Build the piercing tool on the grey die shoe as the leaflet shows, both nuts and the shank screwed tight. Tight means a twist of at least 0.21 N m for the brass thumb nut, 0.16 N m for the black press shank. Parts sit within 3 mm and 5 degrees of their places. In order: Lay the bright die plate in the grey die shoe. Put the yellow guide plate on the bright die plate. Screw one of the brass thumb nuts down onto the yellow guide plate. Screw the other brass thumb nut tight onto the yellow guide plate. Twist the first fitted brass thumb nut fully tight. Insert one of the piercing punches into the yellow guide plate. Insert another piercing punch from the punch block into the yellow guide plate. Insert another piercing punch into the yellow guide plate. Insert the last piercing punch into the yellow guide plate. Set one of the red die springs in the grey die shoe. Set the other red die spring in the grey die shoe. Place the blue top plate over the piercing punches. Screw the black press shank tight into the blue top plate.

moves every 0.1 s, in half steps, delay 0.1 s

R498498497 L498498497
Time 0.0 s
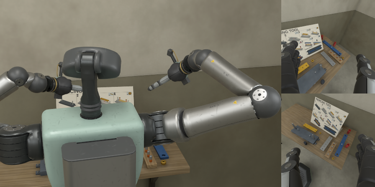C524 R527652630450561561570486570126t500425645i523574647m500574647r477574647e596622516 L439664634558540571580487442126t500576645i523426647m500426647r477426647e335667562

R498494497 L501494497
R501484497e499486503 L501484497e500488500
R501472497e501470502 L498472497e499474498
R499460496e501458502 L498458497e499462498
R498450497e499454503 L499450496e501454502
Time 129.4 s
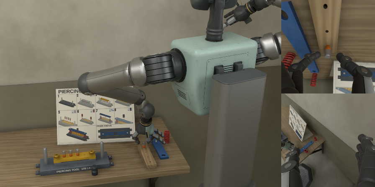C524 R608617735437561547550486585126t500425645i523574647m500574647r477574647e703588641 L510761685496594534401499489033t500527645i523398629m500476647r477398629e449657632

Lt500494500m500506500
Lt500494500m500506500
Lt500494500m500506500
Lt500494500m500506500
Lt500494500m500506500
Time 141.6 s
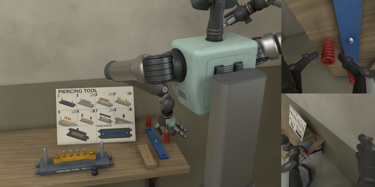C524 R608617735437561547550486585126t500425645i523574647m500574647r477574647e703588641 L541761708505594534401500516042t500531645i523397629m500471646r477401633e475654661

Lt500495500m500505500
Lt500495500m500505500
Lt500495500m500505500
Lt500495500m500505500
L501498497t500495500m500499500
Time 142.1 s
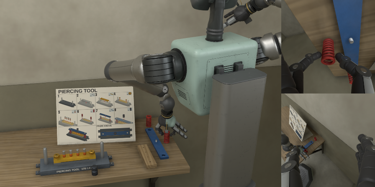C524 R608617735437561547550486585126t500425645i523574647m500574647r477574647e703588641 L541761708505594534401500516029t500525645i523397629m500478647r477401633e475654661

Lt500492498i500501501m500513496r500497497
Lt500481492i500504503m500531485r500500499
Lt500471485i500507506m500546472r500503502
L499498498t500470484i500507505m500545471r500505504
L499492498500498500500t500469484i500506505m500546471r500504503
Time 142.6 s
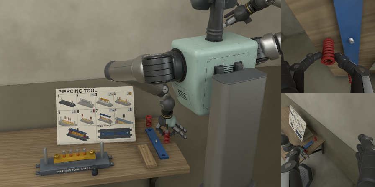C524 R608617735437561547550486585126t500425645i523574647m500574647r477574647e703588641 L541761708505594534401500516024t500522644i523401632m500480646r477404635e475654661

L498472497i500506505r500503502
L489450491499494498500i500507504e487470502
L469432480497480499500r500501500e473460496
L450420469494468499500e462460487
L438410457494460499500e457452483
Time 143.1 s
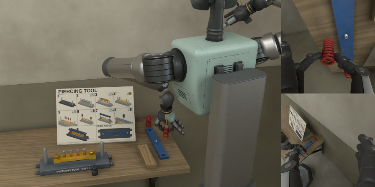C524 R608617735437561547550486585126t500425645i523574647m500574647r477574647e703588641 L538752706503594533400500508023t500521644i523412641m500480646r477413641e472648661

L427404453494456499500e457446479
L419412448496454501500e458426480
L410422445496452501500e461394481
L403436438497454502500e456404467
L398454434498458501500e448428444
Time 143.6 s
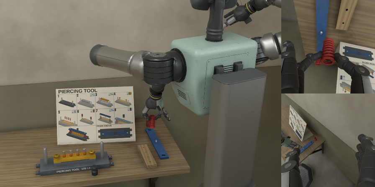C524 R608617735437561547550486585126t500425645i523574647m500574647r477574647e703588641 L517729694491596528405501469023t500521644i523416643m500480646r477416643e459630655

L389472428498460501500e442444428
L386486427499462503500e441464416
L387492429502464503500e442484406
L390500429502466503500e445498397
L391502431502468503500e449508380
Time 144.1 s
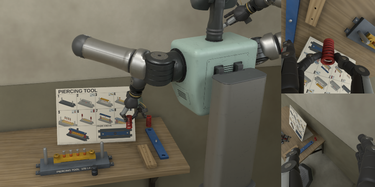C524 R608617735437561547550486585126t500425645i523574647m500574647r477574647e703588642 L488722676480595523423499437023t500521644i523416643m500480646r477416643e444617634

L395504433502468503500e457518379
L409510440502468503500e472518401
L427518453503472505500e484518429
L457528471502482503500e493516464
L482530488501490502500
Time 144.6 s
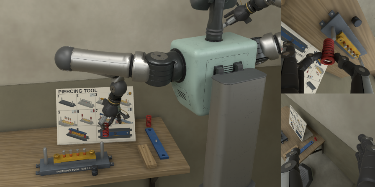C524 R607617734437561547550486585126t500425645i523574647m500574647r477574647e703588642 L462725660472594518444499417023t500521644i523416643m500480646r477416643e434621605

L495516496
L501504497
hold
hold
hold
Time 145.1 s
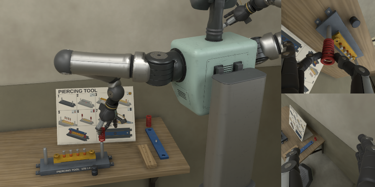C524 R607617735437561547550486585126t500425645i523574647m500574647r477574647e703588642 L460729658470594517448499415023t500521644i523416643m500480646r477416643e433623604

hold
L501498502
hold
hold
hold
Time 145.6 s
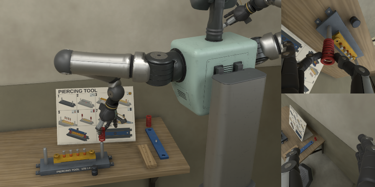C524 R607617735437561547550486585126t500425645i523574647m500574647r477574647e703588642 L460729659470594517448499415023t500521644i523416643m500480646r477416643e433623604

L499504496503500501500
L497508495504500499500
L497510495
L498510497e499514491
L502512499e497522492
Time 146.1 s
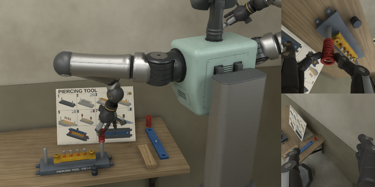C524 R607617735437561547550486585126t500425645i523574647m500574647r477574647e703588642 L459731658471594519448501415023t500521644i523416643m500480646r477416643e433624602

L502512499e501522494
L501518497e500514500
L501524497
L502534499
L501548497
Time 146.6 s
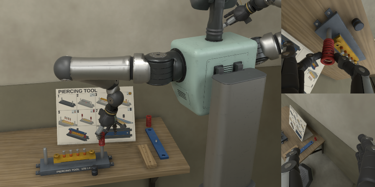C524 R607617735437561547550486585126t500425645i523574647m500574647r477574647e703588642 L459735658471594519448501415023t500521644i523416643m500480646r477416643e433629601

L501554497
L501554497
L501548497
L501540497
L501530497e503524498
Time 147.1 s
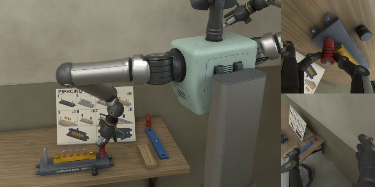C524 R607617735437561547550486585126t500425645i523574647m500574647r477574647e703588642 L459751658471594519448501414023t500521644i523416643m500480646r477416643e434636604

L502520496e500518493
Le501510494
hold
L501500497
hold
Lt500477490i500496497m500537480r500496498
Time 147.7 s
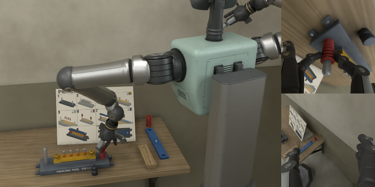C524 R608617735437561547550486585126t500425645i523574647m500574647r477574647e703588642 L459754658471594519448501415023t500521644i523416643m500480646r477416643e435640603

L501502497t500492498i500499499m500514496r500499499
Lt500501500i500499500m500500501r500501500
Lm500499500r500501501
L502500499t500501500r500503502
L502498499t500501500m500500499
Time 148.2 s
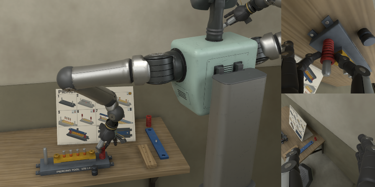C524 R608617735437561547550486585126t500425645i523574647m500574647r477574647e703588642 L459755658471594519448501415028t500523644i523417644m500477647r477416643e435640603

L500492500t500503500i500496498m500498500r500498499
L499474498t500508500i500492495m500494500r500491494
L501454497t500512500i500491494m500490500
L502426499t500513501i500488491m500488500r500488492
L502404499t500513501m500488500r500491493
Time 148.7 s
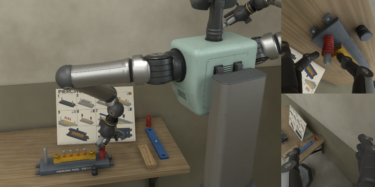C524 R607617735437561547550486585126t500425645i523574647m500574647r477574647e703588642 L459748658471594519448501415042t500530644i523409639m500470647r477412641e434638602

L502382499500500500500t500510500i500495496m500491500r500487489e493444486
L504372502499502498500i500496497e495436489
L517370515499506498500i500496497r500490492e501426512
L536378529499514498500e506404534
L562412550499524496500i500496496r500493494e515418565
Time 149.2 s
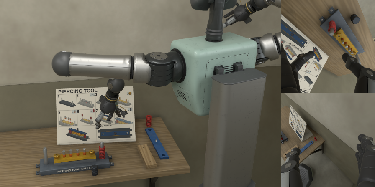C524 R607617734437561547550486585126t500425645i523574647m500574647r477574647e703588642 L462716660473594521445503417064t500542645i523402633m500460647r477402633e433623598

L584442571498532494500r500497497e519444586
L597472584500538493500i500496496e525472599
L596488590501540494500i500498498e532484601
L588496595501538494500
L580498601502534496500
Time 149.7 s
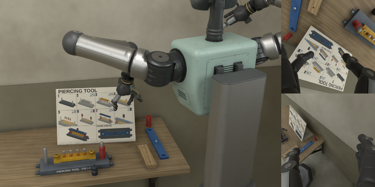C524 R608617735437561547550486585126t500425645i523574647m500574647r477574647e703588642 L485705681485595527421506439065t500542645i523402633m500460647r477398629e439609621

L571498609503532498500i500495495
L561498613503530501500e554500587
L554498620502528503500e560498585
L548498622503524505500e565508582
L545498624503524505500e566518576
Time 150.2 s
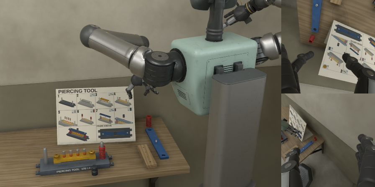C524 R608617735437561547550486585126t500425645i523574647m500574647r477574647e703588642 L503705713493595531407506463065t500542645i523402633m500460647r477397629e453609645

L543502621502524506500
L540512617502524506500
L538528614503522505500
L532560594502518503500
L524590571502514503500
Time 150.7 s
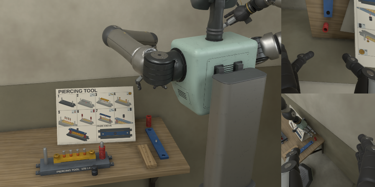C524 R608617735437561547550486585126t500425645i523574647m500574647r477574647e703588642 L514709743496594533402502482065t500542645i523402633m500460647r477397629e474615665

L510616539502508503500e555576528
L499624513e540578517
L496618498e528578505
L496600493e526568502
L496574493e523550502
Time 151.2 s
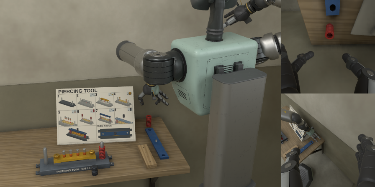C524 R608617735437561547550486585126t500425645i523574647m500574647r477574647e703588642 L518740754496594533401500489065t500542645i523402633m500460647r477397629e488634672

L497552495
L498526497
hold
hold
hold
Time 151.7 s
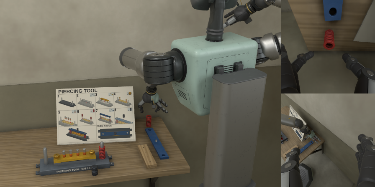C524 R608617735437561547550486585126t500425645i523574647m500574647r477574647e703588641 L518750754496594534401500489065t500542645i523402633m500460647r477397629e492642672

hold
hold
L499498496
L498498494
hold
hold
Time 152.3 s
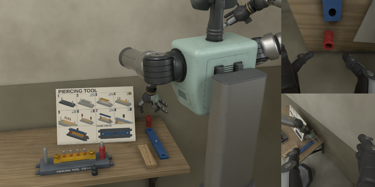C524 R608617735437561547550486585126t500425645i523574647m500574647r477574647e703588642 L517750754496594534401500489065t500542645i523402633m500460647r477397629e491642672

hold
L499514498t500496500m500503500
L499530498t500495500m500505500
L501542497
L498542497t500495500m500505500
L499534496t500495500m500505500
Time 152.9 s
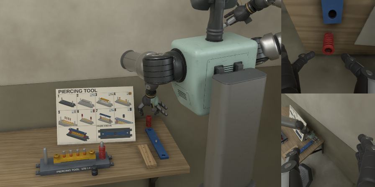C524 R608617735437561547550486585126t500425645i523574647m500574647r477574647e703588642 L517755754496594534401500489058t500539645i523402633m500463647r477397629e494646672

L501520497t500495500m500505500
L498510497t500495500m500505500
Lt500495500m500505500
Lt500495500m500505500
L501496497t500495500m500505500
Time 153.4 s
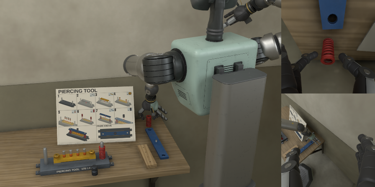C524 R608617735437561547550486585126t500425645i523574647m500574647r477574647e703588642 L517761754496594534401500489045t500533645i523402633m500470647r477397629e496650672

Lt500495500m500505500
Lt500495500m500505500
Lt500495500m500505500
Lt500495500m500505500
Lt500495500m500505500
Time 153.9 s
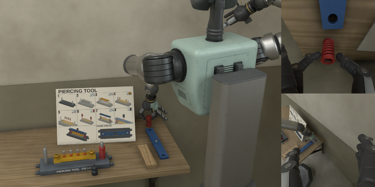C524 R608617735437561547550486585126t500425645i523574647m500574647r477574647e703588642 L517761754496594534401500489032t500526645i523402633m500477647r477397629e496650672

L498498497500502500500t500495500m500502500
Lt500493498i500496496m500513496r500501501
Lt500481492i500499499m500531485r500505504
Lt500471485i500502501m500545472r500506505
Lt500469484i500504503m500545470r500506505
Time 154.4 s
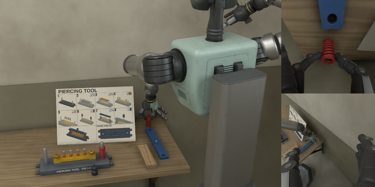C524 R608617735437561547550486585126t500425645i523574647m500574647r477574647e703588642 L517761754497594534401500490025t500523645i523403634m500480647r477398630e496650672

L501492497t500469484i500505503m500546470r500506505
L501472497t500470485i500503502r500506505
L498448497i500501501r500507505
L498422497r500507504
L499402496i500498499r500507504e468434502
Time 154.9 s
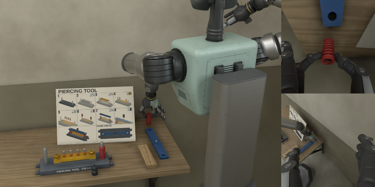C524 R608617735437561547550486585126t500425645i523574647m500574647r477574647e703588642 L517756754496594534401500490023t500521644i523413641m500480646r477407637e493647672

L501382497r500507504e468420500
L498374494r500507504e468418495
Re498496501 L493370483499498498500r500507504e464416490
L484380462499494498500e454420478
L472400437499488498500
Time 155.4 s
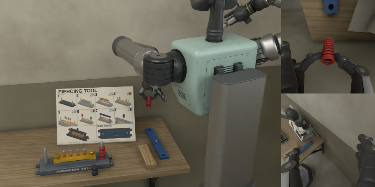C524 R608617735437561547550486585126t500425645i523574647m500574647r477574647e703588641 L517726752497594534401500489023t500521644i523411640m500480646r477418643e482626671

L460426411497484499500
L450456394497482499500
L446478384497482499500e424478438
L446492380496480498500e429484434
L446498380496480498500e435490433
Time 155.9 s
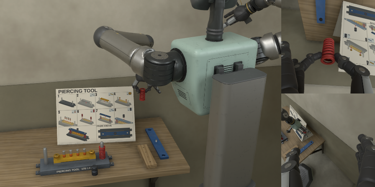C524 R608617735437561547550486585126t500425645i523574647m500574647r477574647e703588641 L506709729492594532403501476023t500521644i523411640m500480646r477421645e463613657

L447502381497480499500
L447502381497480499500
L447500381497480499500
L444500381497480499500e449498414
L440500381497480499500e453500404
